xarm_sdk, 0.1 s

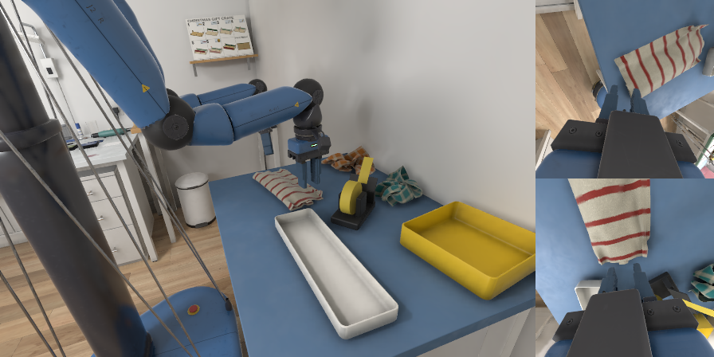R 513 -69 73, -1 2 -100, 98 22 0, 31. L 474 214 74, 0 -41 -91, -31 -87 39, 26. Base. Camera 275 -688 397, 18 89 -42, 97 -24 -10
right.set_servo_cartesian([513.5, -68.8, 73.4, -179.9, -1.3, 102.8])
right.set_gripper_position(283)
left.set_servo_cartesian([473.7, 213.9, 74.3, 156.8, -7.7, -16.7])
left.set_gripper_position(233)
base.move(0.0, 0.0, 0.0)

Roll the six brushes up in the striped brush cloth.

right.set_servo_cartesian([513.4, -68.2, 73.1, -179.7, -0.9, 102.8])
left.set_servo_cartesian([470.6, 212.0, 75.1, 159.9, -8.0, -24.1])
left.set_gripper_position(261)
